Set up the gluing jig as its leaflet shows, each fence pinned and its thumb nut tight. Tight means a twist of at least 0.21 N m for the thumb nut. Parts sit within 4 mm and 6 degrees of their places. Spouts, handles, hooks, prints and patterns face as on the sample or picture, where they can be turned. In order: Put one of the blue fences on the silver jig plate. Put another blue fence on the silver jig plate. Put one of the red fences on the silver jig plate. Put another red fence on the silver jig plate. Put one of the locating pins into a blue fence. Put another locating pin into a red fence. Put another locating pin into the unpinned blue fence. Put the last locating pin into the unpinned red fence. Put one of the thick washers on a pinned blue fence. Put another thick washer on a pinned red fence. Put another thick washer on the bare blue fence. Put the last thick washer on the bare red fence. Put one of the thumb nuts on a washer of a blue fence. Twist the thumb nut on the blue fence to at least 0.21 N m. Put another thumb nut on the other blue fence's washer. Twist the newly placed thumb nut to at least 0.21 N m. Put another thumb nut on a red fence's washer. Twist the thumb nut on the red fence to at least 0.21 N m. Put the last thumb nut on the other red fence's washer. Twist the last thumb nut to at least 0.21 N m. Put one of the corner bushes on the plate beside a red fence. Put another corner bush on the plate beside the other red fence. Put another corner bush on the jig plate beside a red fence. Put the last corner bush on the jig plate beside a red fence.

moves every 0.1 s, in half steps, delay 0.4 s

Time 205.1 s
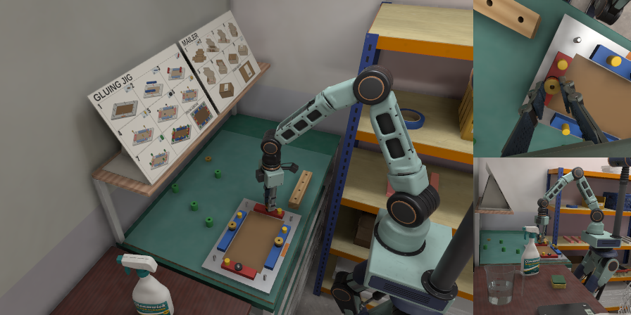C538 R525733475500600500519500402027e587603455

R498500501499610503500
R498500501501610502500
R498500501501610502500
R498500501501610502500
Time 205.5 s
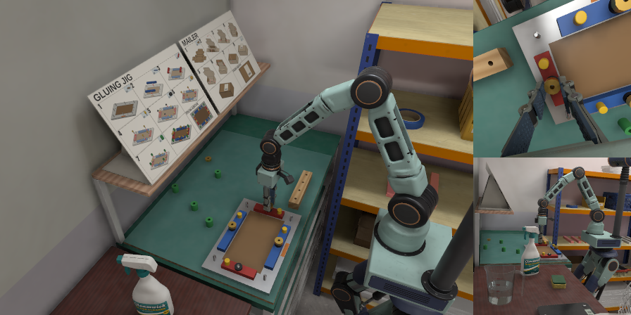C538 R525733475501600500442500419027e584602450

R498500501501608502500
R498500501501608502500
R498500501499610503500
R498500501499608503500
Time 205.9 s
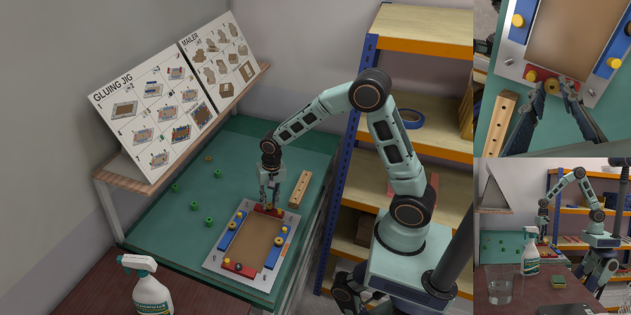C538 R525733475500600500401500489027e581602445

R498500501500610500500
R498500501500610500500
R498500501500606500500
R498500501500592500500
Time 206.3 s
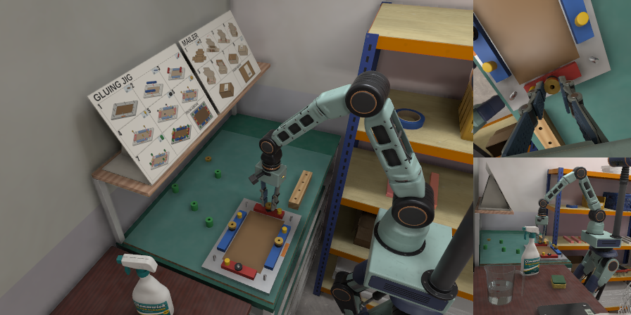C538 R525733475500600500424500565027e579602440

R498498501500574500500
R498498501500542500500
R498498501501514502500
hold
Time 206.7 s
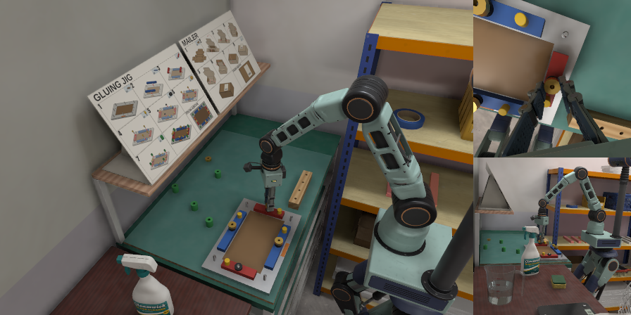C538 R525733475500600500495500600027e575603435

hold
R498498501500472500510
R500496500500444500508
R502496499500420500500
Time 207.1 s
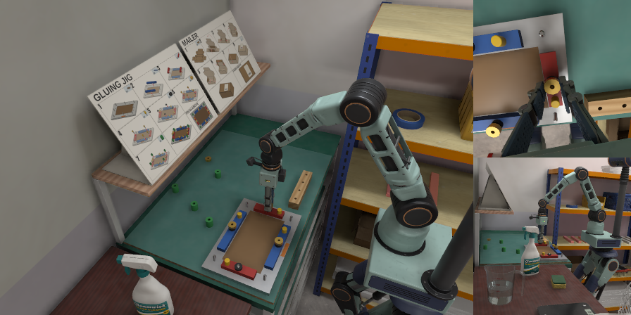C538 R525733475500600500530500595027e574603432

R502496499500402500500e520492526
R500498500500394500500
R500498500502390499500
R501500497502390499500
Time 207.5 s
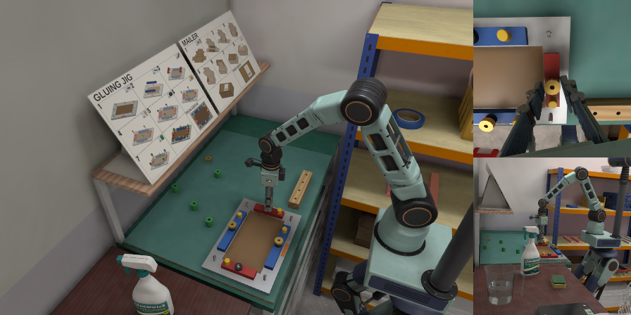C538 R524733475500600500511500599037e575603434

R502500499500390500500
R501500502500388500500
R500500500500390500500
R501500497499392498500
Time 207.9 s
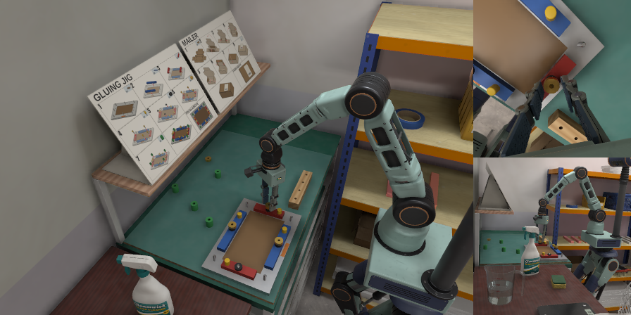C538 R524732475500600500439500579035e578602439

R502500499501392497500
R500500500502390499500e515502529
R500500500500392500500
R501500502500392500500
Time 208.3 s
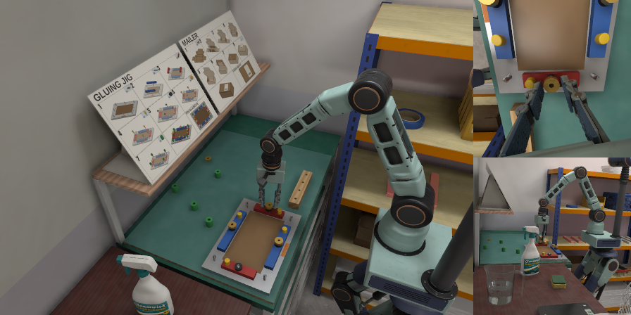C538 R525732475500600500400500508035e581601443

R500500500500390500500
R500500500499392498500
R500502500501388497500
R500502500500390500500
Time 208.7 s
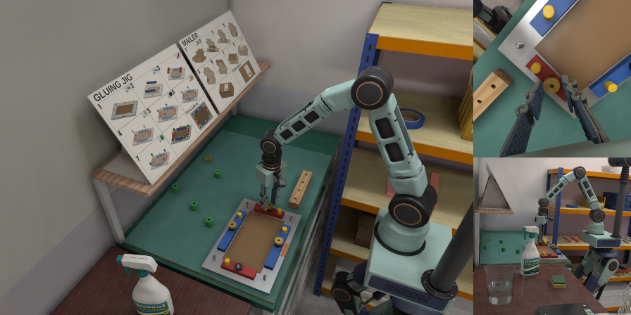C538 R525732475500600500426500432035e584602449

R500500500500392500500
R500500500500390500500
R500500500501390497500
R500500500501390497500e517512534
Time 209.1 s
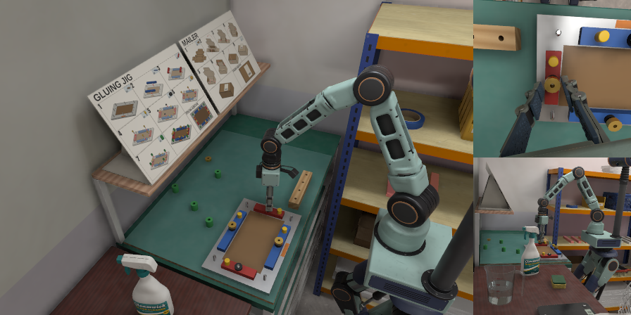C538 R525732475500600500500500400035e587603454

R498500501500390500500
R500500500500390500500
R499502498500390500500
R500504500499390498500
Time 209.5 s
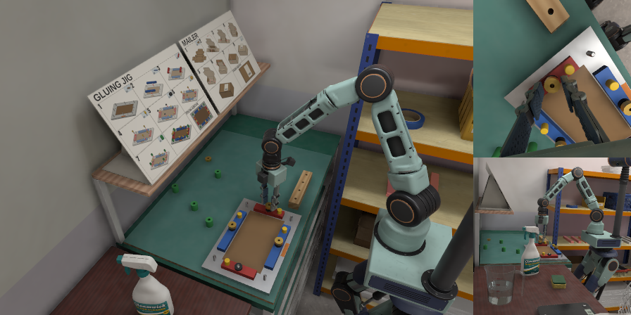C538 R525732475500600500573500432035e589604459

R501504502499396498500
R498504501500408500500
R499502498500426500500
R499502498500458500500
